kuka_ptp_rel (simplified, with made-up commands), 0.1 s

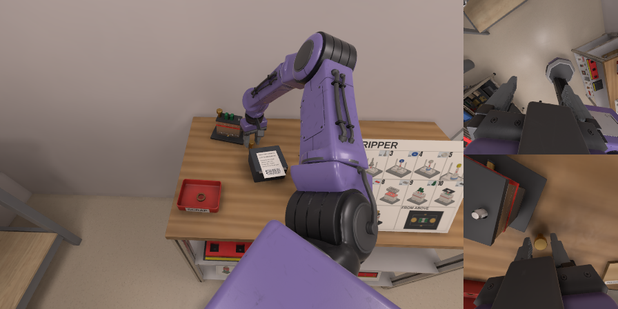R joints 135 51 -15 82 -20 -48 18, 427 -585 32, 0 0 -100, -49 -87 0, 39. L joints 170 -8 -42 82 53 -118 1, 403 427 509, 0 0 -100, 0 -100 0, 94. Torso joints 808. Base. Head -50 49. Camera 100 -60 670, 41 -50 -76, -77 -64 0

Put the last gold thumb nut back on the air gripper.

R: PTP_REL {A1 -0.07, A2 0.01, A3 0.05, A4 -0.06, A5 0.02, A6 -0.03, A7 -0.01}
R: GRIP(15.6)
